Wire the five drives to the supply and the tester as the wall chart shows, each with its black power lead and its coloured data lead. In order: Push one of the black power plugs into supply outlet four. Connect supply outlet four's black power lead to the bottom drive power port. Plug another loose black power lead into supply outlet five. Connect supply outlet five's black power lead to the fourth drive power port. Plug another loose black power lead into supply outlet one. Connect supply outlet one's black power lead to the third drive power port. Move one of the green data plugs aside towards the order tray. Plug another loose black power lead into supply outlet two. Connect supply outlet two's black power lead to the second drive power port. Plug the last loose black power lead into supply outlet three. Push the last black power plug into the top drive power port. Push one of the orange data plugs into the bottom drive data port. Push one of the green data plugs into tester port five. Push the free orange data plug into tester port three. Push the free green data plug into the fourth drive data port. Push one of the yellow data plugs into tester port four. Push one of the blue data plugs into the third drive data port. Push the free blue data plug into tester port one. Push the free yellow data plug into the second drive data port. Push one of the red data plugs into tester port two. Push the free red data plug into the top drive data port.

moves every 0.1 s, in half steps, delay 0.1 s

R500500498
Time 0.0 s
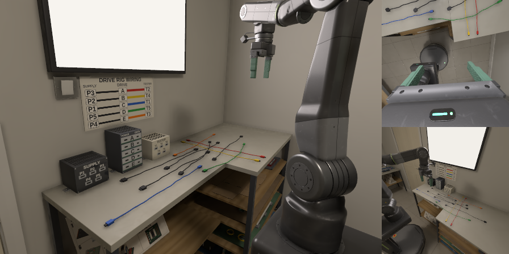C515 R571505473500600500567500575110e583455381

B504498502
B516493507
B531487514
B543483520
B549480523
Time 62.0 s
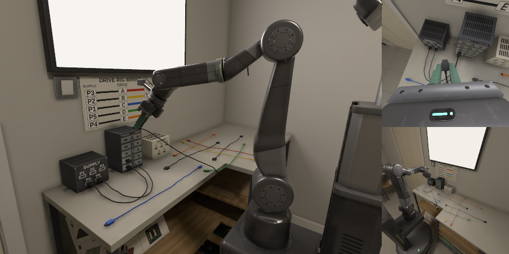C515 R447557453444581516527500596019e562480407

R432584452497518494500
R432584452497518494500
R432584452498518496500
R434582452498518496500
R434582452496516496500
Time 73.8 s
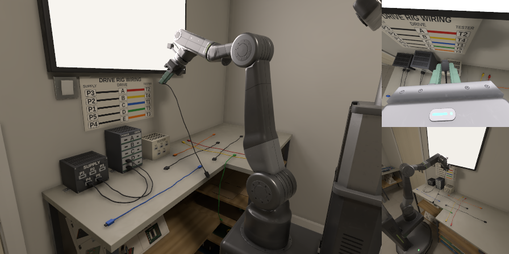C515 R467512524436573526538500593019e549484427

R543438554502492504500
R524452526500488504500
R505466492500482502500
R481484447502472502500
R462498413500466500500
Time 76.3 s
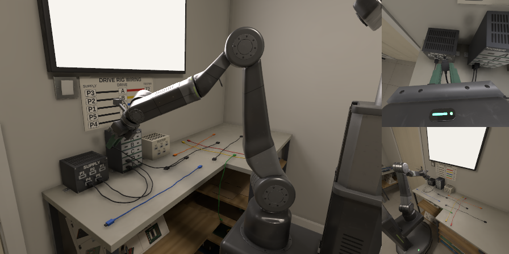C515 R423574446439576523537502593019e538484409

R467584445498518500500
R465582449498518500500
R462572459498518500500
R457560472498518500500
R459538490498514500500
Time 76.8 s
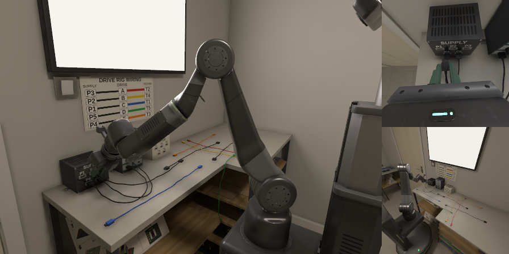C515 R413596433445577532552503585019e517492405

R464518503498510500500
R479504510
R489500509
R495496506500500502500
hold
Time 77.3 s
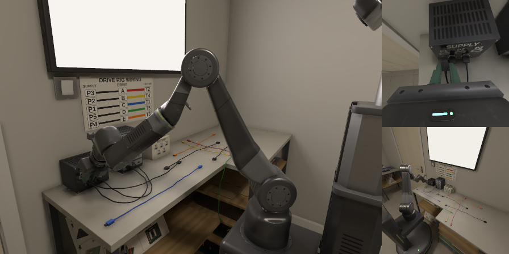C515 R406600433447577534557503582019e508498404

hold
hold
R495496506502500498500
R487494513504500498500
R485496513504500498500
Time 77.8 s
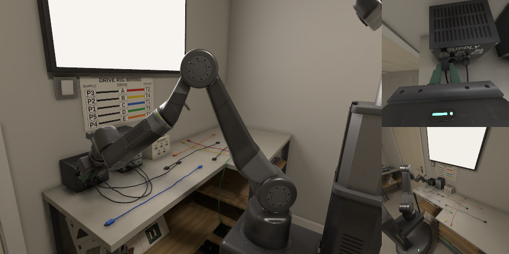C515 R404600434447577535557502582019e507499404

R489496511
R489496509
R485496511
R477496516
R472496521
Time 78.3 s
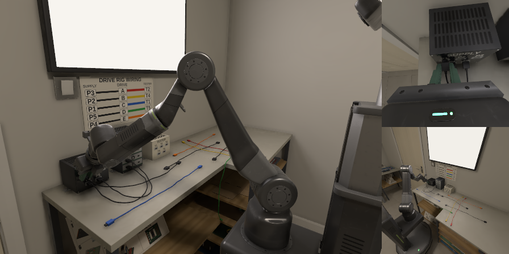C515 R402600436449579535558500582019e504500405

R470496521
R473496518
R483496512
R492496505
R494496505
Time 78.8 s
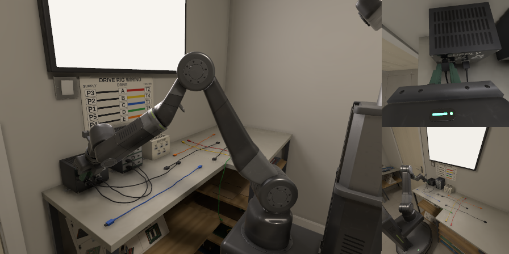C515 R402600436450579535558500582019e504501405

R495496506503500506500
hold
hold
R504496500
R511496493
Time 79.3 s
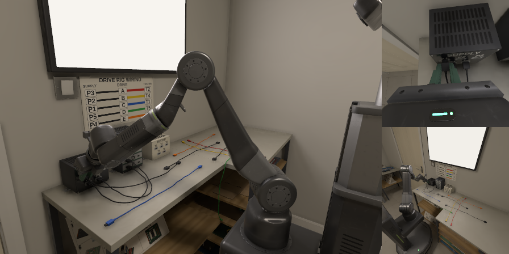C515 R402600436448578536558501582019e505500405

R517498490
R515498491
R510498495
R506498497
hold
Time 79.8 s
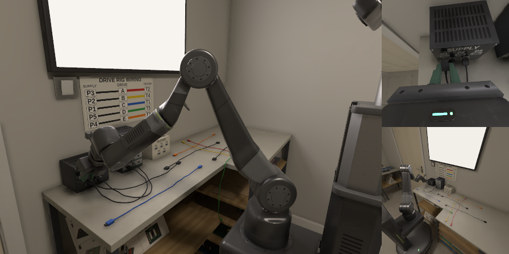C515 R405600434447577536557501582019e507499404

R504498500
hold
hold
R497496506498500500500
R489494511
R487496511
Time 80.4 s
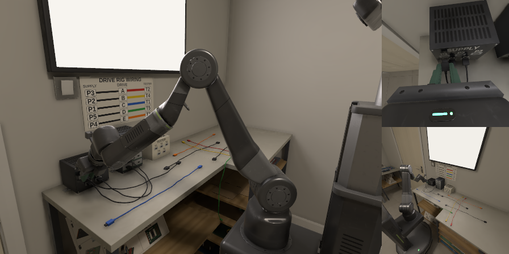C515 R404600435447577536557501582019e507499404

R489498509
R489496511
R485496511
R479496516
R472496521
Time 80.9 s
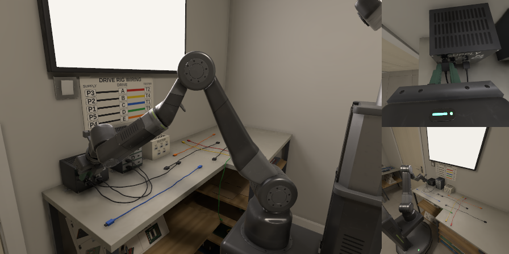C515 R402600436449579535558501582019e505500405

hold
R473498518
R483498512
R492498505
R496496504
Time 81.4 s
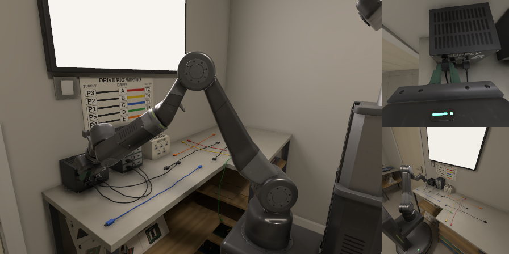C515 R402600436449579535558501582019e504500405

hold
hold
R504498502
R512498495
R517500490
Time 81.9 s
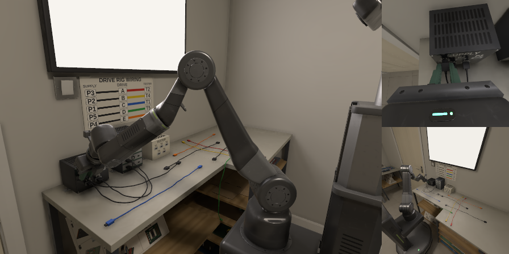C515 R403600436448577536558501582019e505500405

R513498491
R509498493
R508498497
R506498499
hold
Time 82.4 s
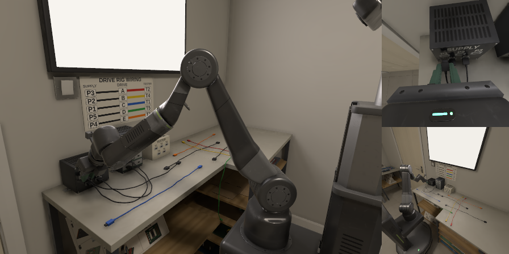C515 R405600434447577536557502582019e507498404

hold
R494500505502500500500
R487500511
R487498511
R491496509
R489498509
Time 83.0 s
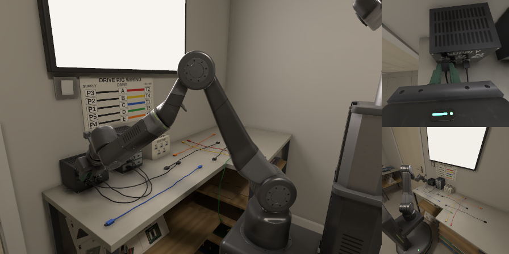C515 R402600436448577536557501582019e505500405

R485498511
R479498516
R474498520
R472498521
R473498518
